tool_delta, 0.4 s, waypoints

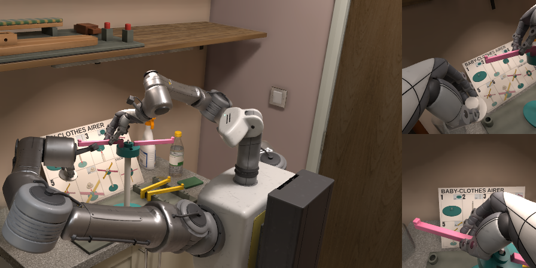R -264 599 1445, -48 84 -25, -48 -2 88, 7, tips 16 38 134, 26 60 136, 7 61 135, -11 47 60. L -351 618 1239, 8 88 46, 57 34 -75, 20, tips 15 -31 134, 26 -66 135, 7 -67 135, -11 -46 60. Base. Camera 922, 3 36 93, 100 -8 0

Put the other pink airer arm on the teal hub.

R497500505500500500493t497513495i498492497m500496498r500500500 L500500500500500500485t498480494i498511497m500507497r500500500 B500500500
